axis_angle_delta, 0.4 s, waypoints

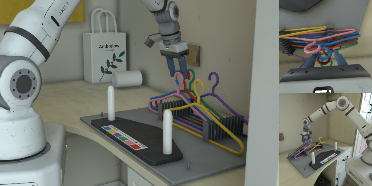R 560 447 177, 23 9 -97, -36 93 0, 60. Base. Camera 225 -839 413, 14 96 -22, 99 -15 0

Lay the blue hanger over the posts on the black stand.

position: 0.1 0.1 -0.2; rotation: 0.22 -0.05 -0.97 0.8; gripper: 3.9
base: 0.0 0.0 0.0
